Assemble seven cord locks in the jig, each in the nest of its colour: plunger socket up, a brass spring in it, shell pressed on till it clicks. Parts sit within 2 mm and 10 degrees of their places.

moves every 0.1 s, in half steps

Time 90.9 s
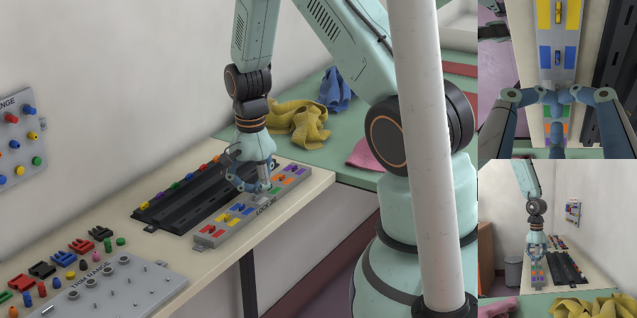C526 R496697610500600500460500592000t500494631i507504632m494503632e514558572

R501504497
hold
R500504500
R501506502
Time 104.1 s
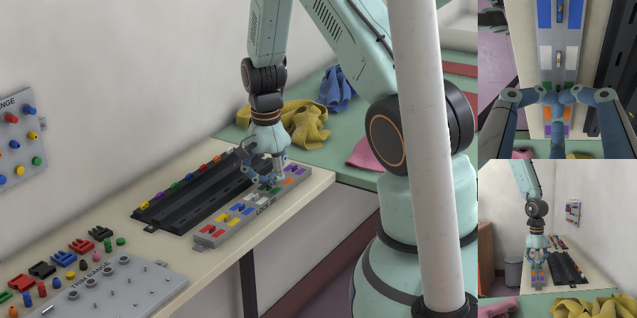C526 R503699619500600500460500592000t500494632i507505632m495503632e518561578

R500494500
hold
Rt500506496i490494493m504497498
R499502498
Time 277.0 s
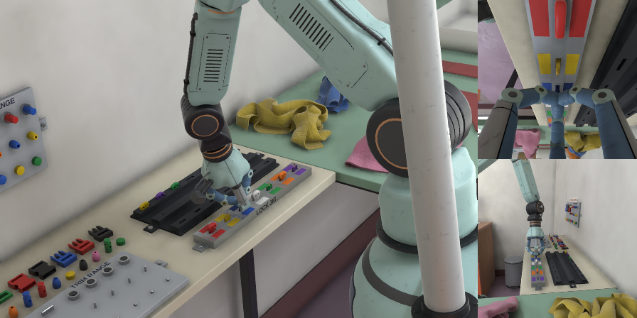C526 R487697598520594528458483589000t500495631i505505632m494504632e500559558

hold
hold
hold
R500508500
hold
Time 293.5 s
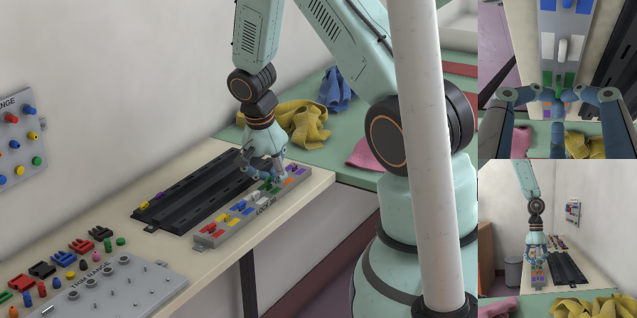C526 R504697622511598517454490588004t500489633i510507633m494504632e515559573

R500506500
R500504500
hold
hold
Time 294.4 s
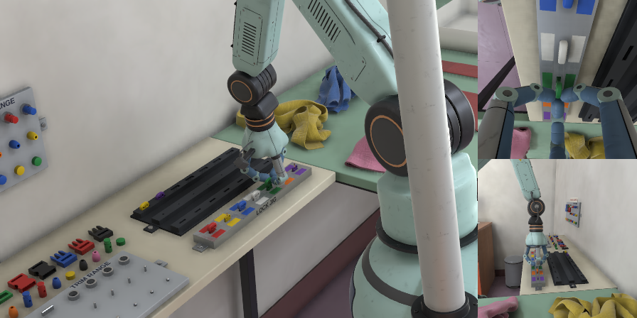C526 R505698622511598517454490588005t500489633i510507634m494504632e514559574

Rt500495500i504502499m496502500
Rt500495500i505503499m495503500
Ri503501500m494503500
Rt500499500i501500500
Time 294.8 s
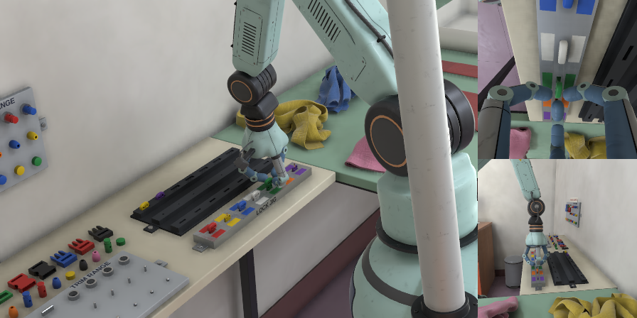C526 R505698622511598517454490588015t500484633i514510633m489507632e514559574

Ri500499500
Rm498501501
Ri500499500
R500498500
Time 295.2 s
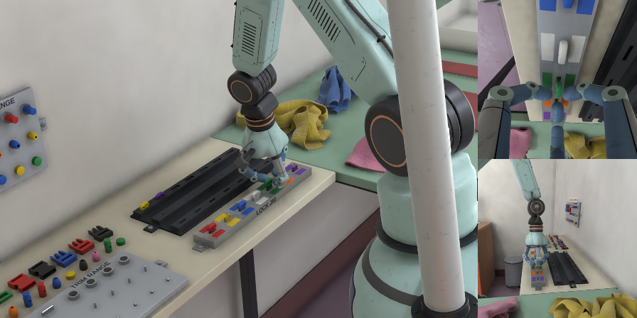C526 R505698622511598517454490588016t500484633i514509633m487508633e514559574

R500492500
R500488500496500501500
R499486498491502505500
R496488495487506511500
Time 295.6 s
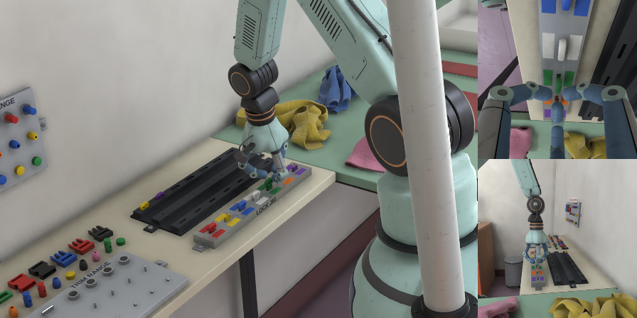C526 R504695621509599513455492589016t500484633i514508633m487508633e516558573

R495492491481508514500
R493496492481506514500
R494498494485504511500
R494500495492504507500
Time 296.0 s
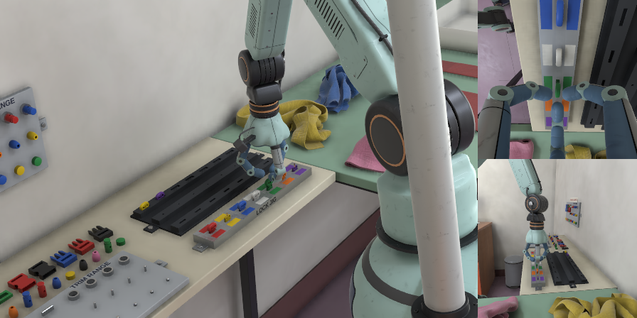C526 R503694619500600501460499592016t500484633i514508633m487508633e519558575

R497500497497502503500
hold
hold
hold
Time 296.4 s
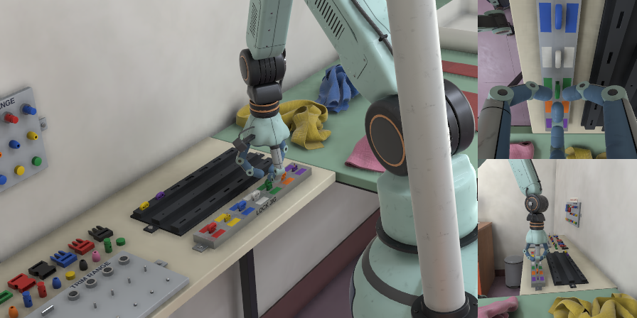C526 R502694619500600500460500592016t500484633i514508633m487508633e519558575

hold
hold
hold
R502502499t500505500i496497500m504497500
hold
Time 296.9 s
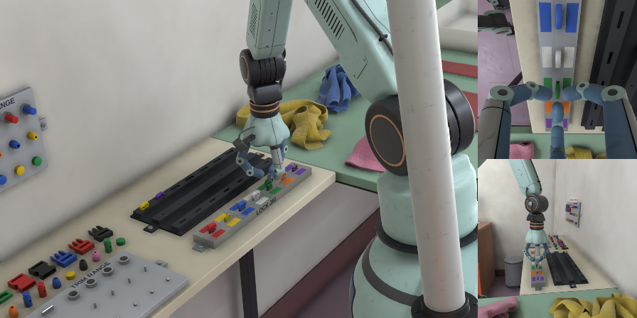C526 R502694619500600500460500592015t500485633i514508633m487508633e519558576

R500504500t500505500i495497500m505497500
Rt500505500i495498500m505497500
R500504500t500505500i495498500m505497500
R500504500t500505500i495497500m505497500
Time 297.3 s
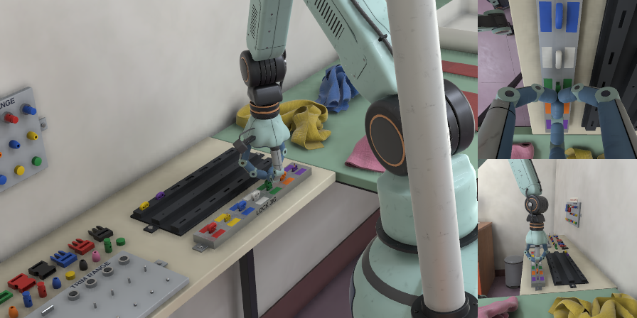C526 R502695619500600500460500592002t500491633i508505633m493504633e519558576

R500506500t500501499i499499499m501499499
R500506500t500503498i496497497m504498497
R500506500t500504497m505497496
R500508500t500511493i487493490m513492490
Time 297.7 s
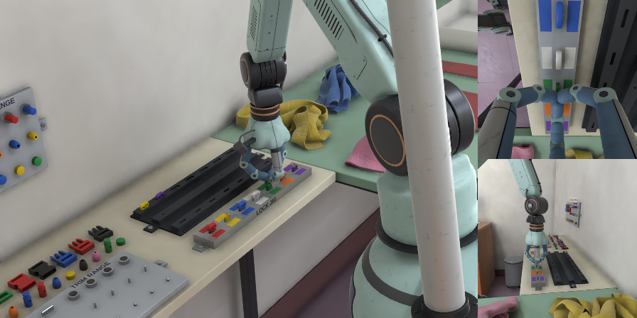C526 R503696619500600500460500592000t500492633i507504633m493504633e519559576

R500510500t500517487i480488480m521488480
R500514500t500520483i476486474m525486473
R500514500i477486476m524486475
R500516500t500518485
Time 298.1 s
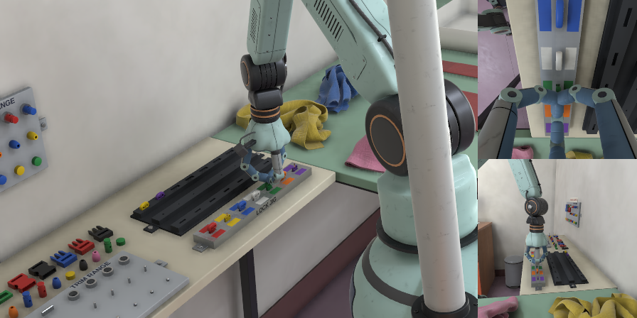C526 R503697619500600500460499592000t500494631i505503631m495503632e518560577

R499518498
R499520498
R500520500
R500516500
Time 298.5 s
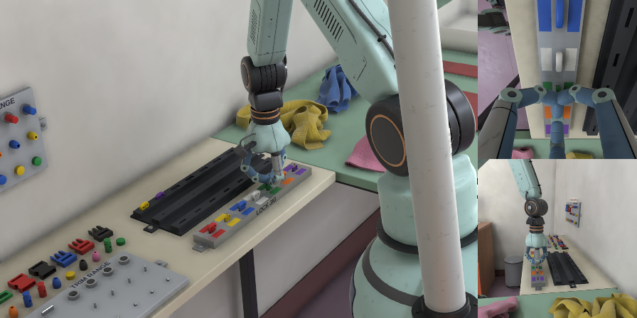C526 R503698619499600501460499592000t500494631i505503631m495503631e518560577

R500512500
R500506500
R500500500
R500494500
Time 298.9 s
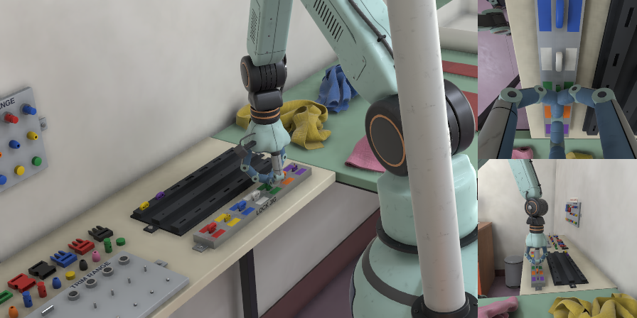C526 R503697619500600500460500592000t500494632i505503632m495503632e518560577

R500494500
hold
hold
R500496500i478487476m523487475
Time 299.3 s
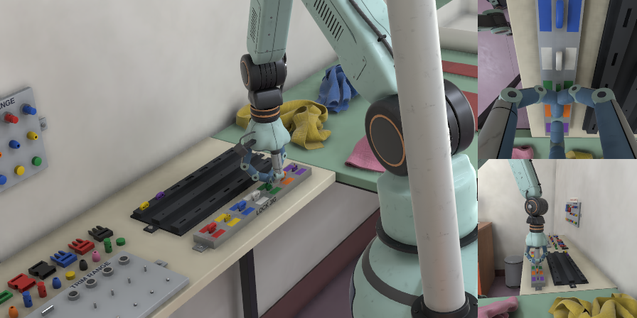C526 R503697619500600500460500592000t500494632i505503632m495503632e518559577

R500494500t500511489i484491483m517491483
R497494499501500497500t500498497i498499495m502499495
R492492500t500489501i509505500m491505500
R475494501505498496500t500488502i511507502m489507502
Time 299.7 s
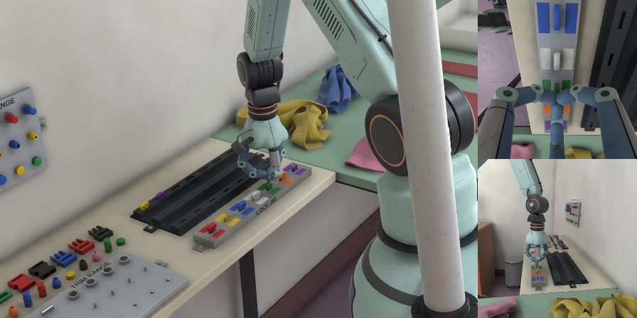C526 R501695619501600501460499592005t500488631i509505630m491504631e518559576

R458496500507498496500t500491502i509506503m491507502
R435498501507498496500m495504501
R419500502505498496500
R404500503505500496500m500499500
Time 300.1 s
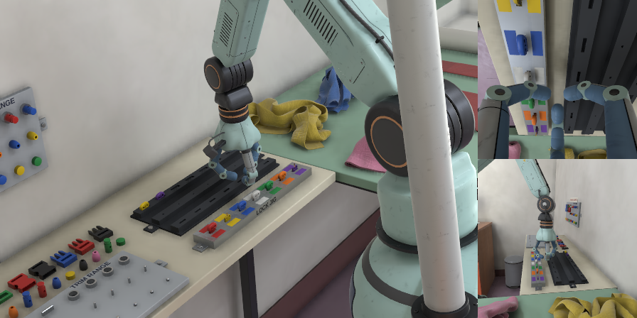C526 R486695619504600506459496591021t500482633i515509633m484510632e511561573

R398500503507500496500m500499500
R398500503507498496500
R398500503507498496500
R401502504507498496500
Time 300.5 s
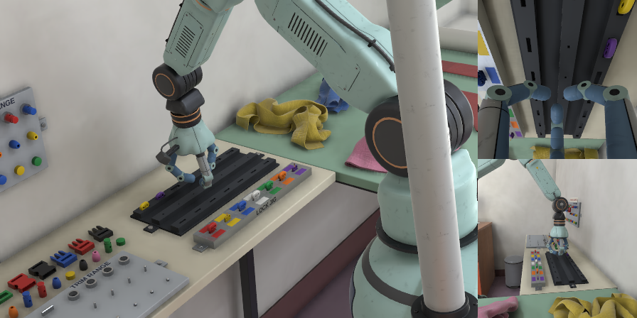C526 R464695620508599511458493590021t500481633i516509633m484509632e500568570

R404506503508498498500
R421512502508500498500
R442516501505500496500
R465520501505498496500
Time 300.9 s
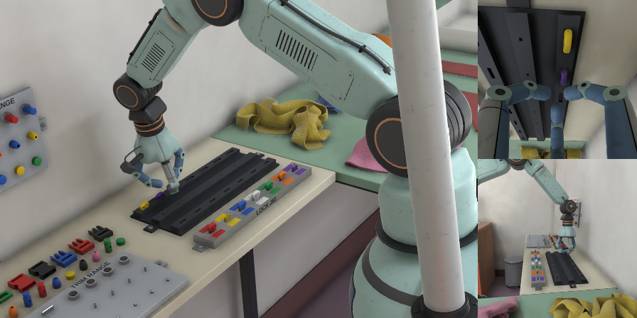C526 R448697621512598515457491590021t500482633i516509633m484509632e491578568

R483522499
R494518500
R498514501
R500510500
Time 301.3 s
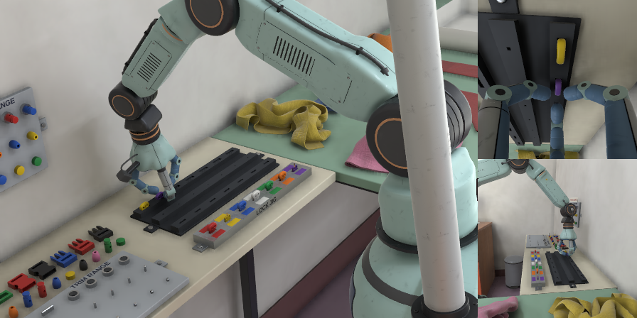C526 R447701621512598517456490589021t500481633i516509633m484509632e489582568

R500506500
hold
hold
Rt500505500i496497500m504498500
hold
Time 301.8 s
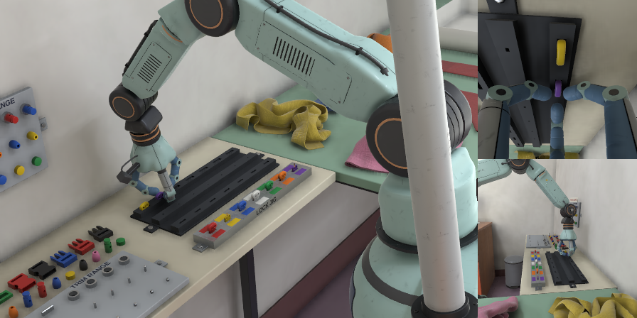C526 R447702621512598517456490589017t500484633i514508633m486508632e489582568

Rt500505500i495497500m504498500
Rt500505500i495497500m504498500
Rt500504500i495497500m504498500
Rt500499500i499500500m504498500
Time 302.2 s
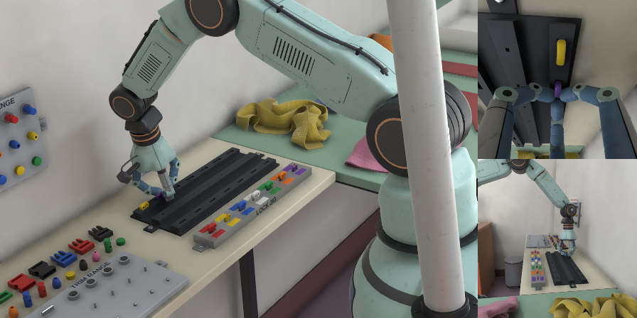C526 R447701621512598517456490589007t500488633i510506634m490506633e489582568

Rt500499499m504498500
R500502500m504498500
Rm504498500
Rt500501499i498498498m501499499
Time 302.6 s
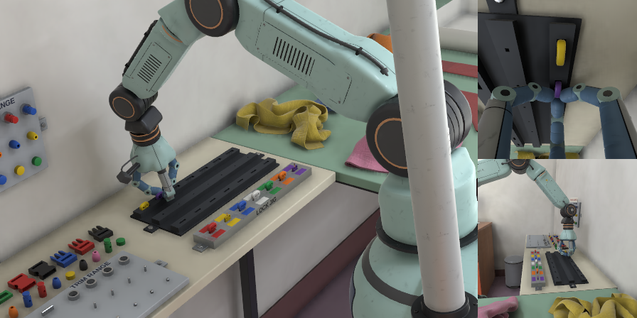C526 R447702621512598517456490589005t500487633i510507633m494503633e489582568

hold
Rt500502500
Ri498498499
hold
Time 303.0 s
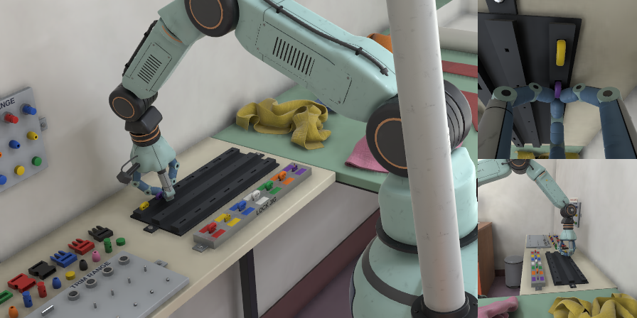C526 R447702621512598517456490589005t500488633i510507633m494503632e489582568

hold
R500490500t500501499
R502480499
R504474501
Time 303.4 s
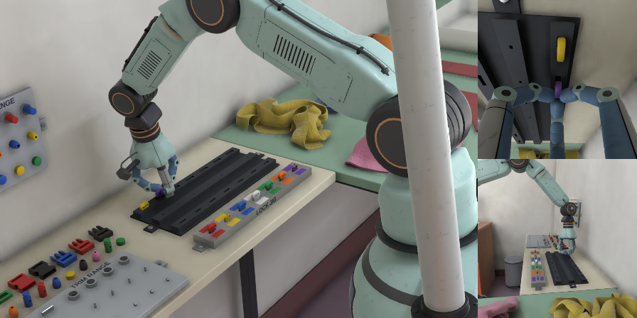C526 R447699621512598517456490589004t500488633i510507633m494503632e490581568

R507470502
R521476506
R537484511
R560492517
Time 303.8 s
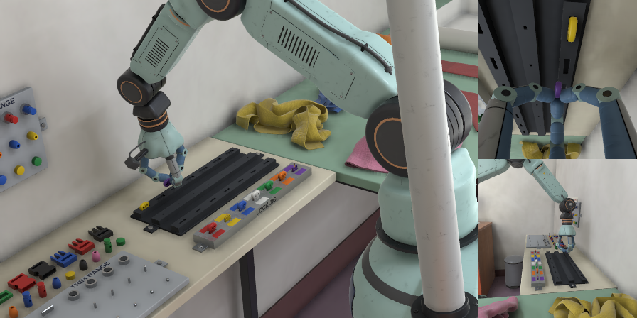C526 R453694622511598517456490589004t500488633i509506633m494503632e493576568

R576496522
R589500524
R594500527
R596500526
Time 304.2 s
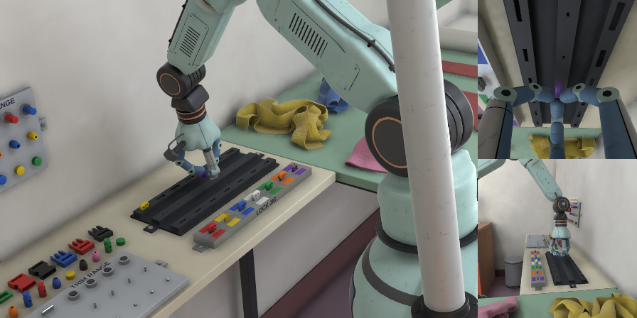C526 R473694628511598517456490589004t500488633i509506633m494503632e501569572

R596500526
R596500526
R597500528
R597500528
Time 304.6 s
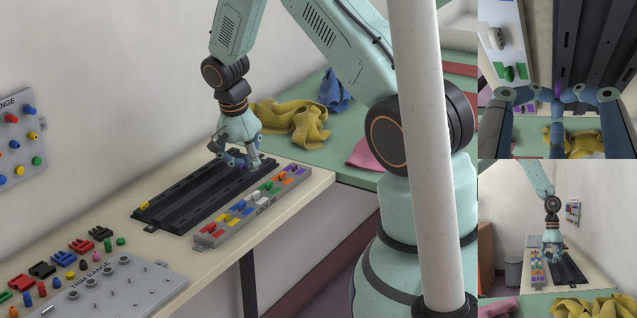C526 R494694634511598517456490589004t500488633i509506633m494503632e511564576

R596500526
R592502526
R583504524
R564504518
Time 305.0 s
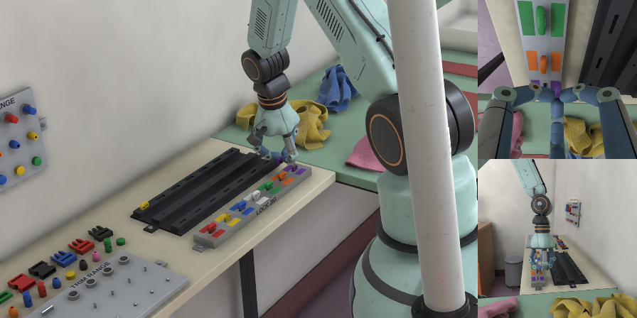C526 R513695640511598517456490589004t500488633i509506633m494503632e520562581

R548504512
R528504508
R512504505
hold
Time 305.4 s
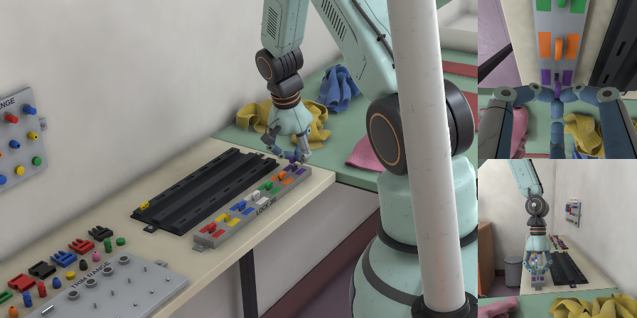C526 R518695641511598517456490589004t500488633i509506633m494503632e524562583

hold
hold
R502500499502496499500
R502502499502492499500
R502504499500494500500
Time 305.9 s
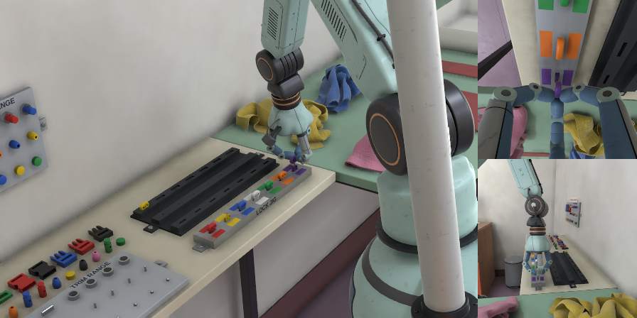C526 R519696641511598518454489588004t500488633i509506633m494503632e524562583

R502506499
R500506500
R500508500
R500506500
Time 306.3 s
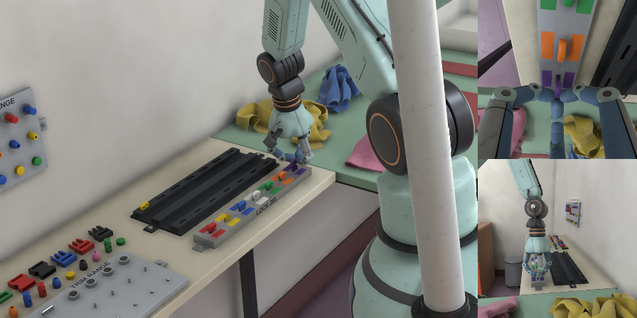C526 R519697641511598518453489588004t500488633i509506633m494503632e524563583

R500504500
hold
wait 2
Ri499499500
Rt500500501i499500500
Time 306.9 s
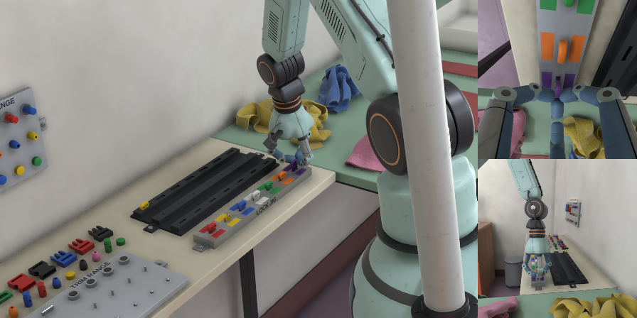C526 R519698641511598518453489588005t500488633i510507633m494503632e524563584

Rt500498500i502501500m498501500
Rt500495500i504502500m496502500
Rm496503500
Rt500498500m494503501
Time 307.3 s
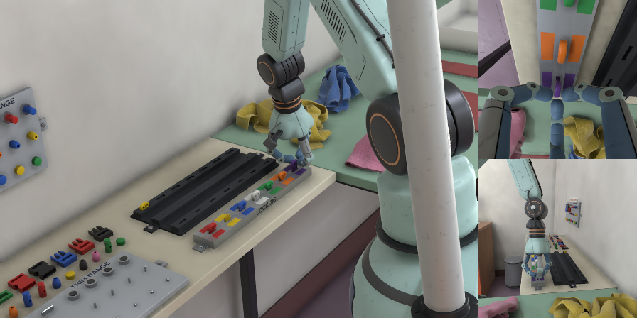C526 R519698641511598518453489588011t500484633i512508633m491505632e524563584

Rm495503501
Ri501500499
hold
hold
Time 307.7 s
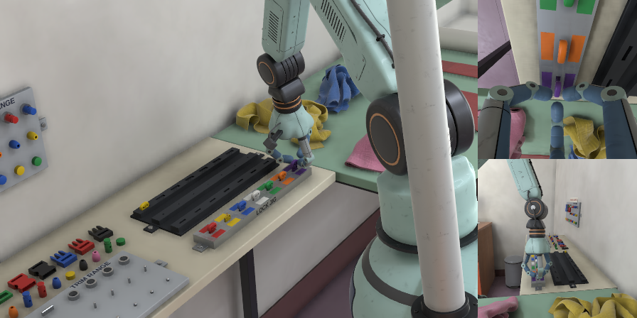C526 R519698641511598518453489588016t500484633i514509633m487507633e524563584

R500498500
R500492500
R500488500496500501500
R499486498491504505500
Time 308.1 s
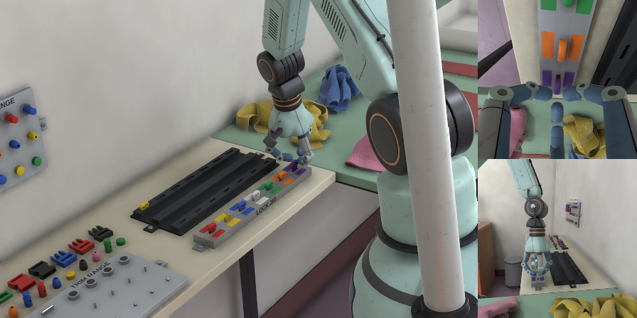C526 R519696641511598517453490588016t500484633i514509633m486508633e524563583

R498488494486506509500
R495492491481508514500
R493496490479508515500
R493500492485506511500
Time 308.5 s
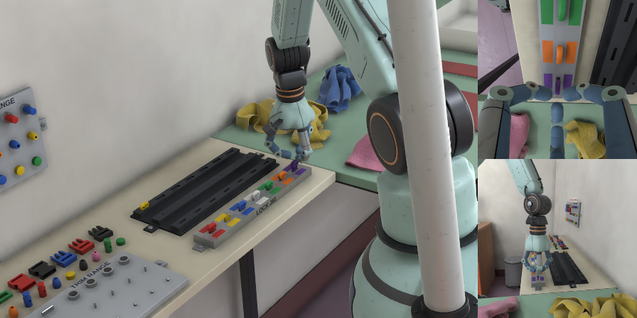C526 R517694639503600504459498591016t500484633i514509633m486508633e527563585

R496500495492504507500
hold
hold
hold
R500502500t500506500i496497500m504498500
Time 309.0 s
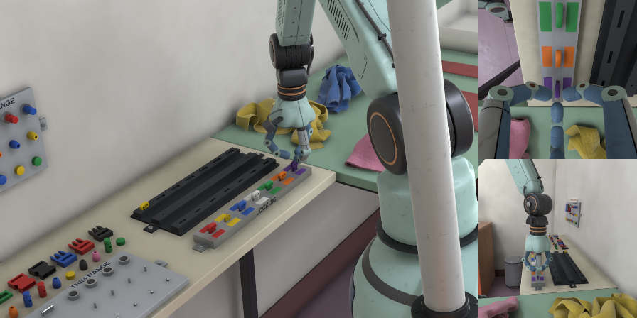C526 R517694638500600500460500592016t500484633i514509633m486508633e528563585

hold
R500504500i496497500m505498500
R500504500t500505500i496497500m505498500
R500504500t500505500i496497500m504497500
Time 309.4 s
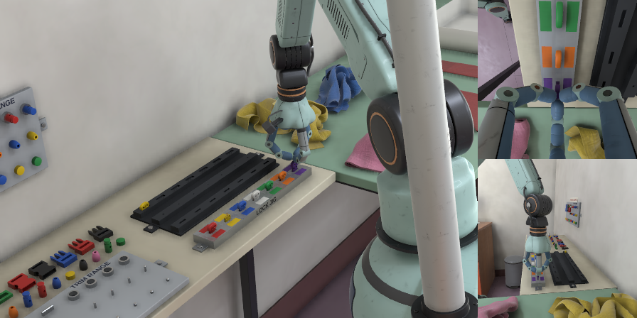C526 R517695638500600500460500592005t500490633i510505633m491506633e528563586

R500504500t500505500i496498500m504497500
R500506500t500504500i495498500m504497500
R500506500t500503498i497498498m503498498
R500506500t500507495i492495493m508495493
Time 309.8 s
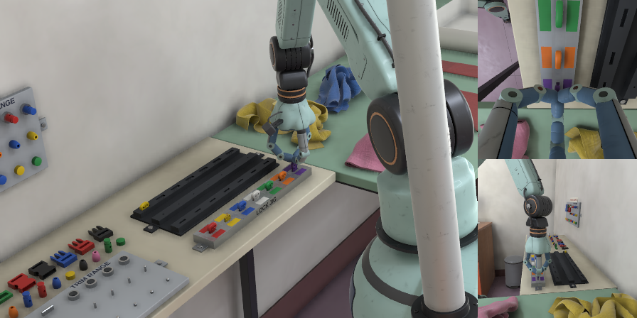C526 R517696638500600500460500592000t500493634i507504634m493504634e528564586

R500508500t500514489i483490484m518490484
R500510500t500520483i476486474m524485474
R500512500m524485474
R500514500i477486475
